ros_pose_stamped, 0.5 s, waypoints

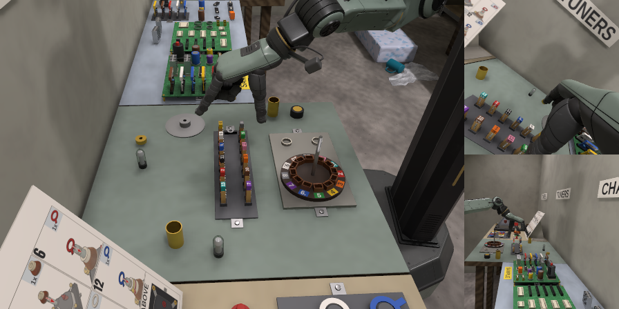R 534 330 123, 17 2 -98, 97 15 18, 81, tips 20 -13 147, 20 121 150, 8 53 90, -13 48 80. Camera 454 967 572, 9 -74 -66, -99 -12 1
pose: {position: {x: 0.5335, y: 0.3299, z: 0.1228}, orientation: {x: 0.648, y: 0.757, z: 0.066, w: 0.059}}
gripper: {position: 0.0806}
thumb: {thumb_x: 0.0195, thumb_y: -0.0130, thumb_z: 0.1475}
index: {index_x: 0.0198, index_y: 0.1207, index_z: 0.1497}
middle: {middle_x: 0.0078, middle_y: 0.0525, middle_z: 0.0898}
ring: {ring_x: -0.0132, ring_y: 0.0482, ring_z: 0.0797}

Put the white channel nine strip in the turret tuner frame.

pose: {position: {x: 0.5385, y: 0.3110, z: 0.0987}, orientation: {x: 0.642, y: 0.761, z: 0.074, w: 0.065}}
gripper: {position: 0.0809}
thumb: {thumb_x: 0.0193, thumb_y: -0.0128, thumb_z: 0.1476}
index: {index_x: 0.0196, index_y: 0.1251, index_z: 0.1481}
middle: {middle_x: 0.0078, middle_y: 0.0526, middle_z: 0.0897}
ring: {ring_x: -0.0129, ring_y: 0.0482, ring_z: 0.0801}
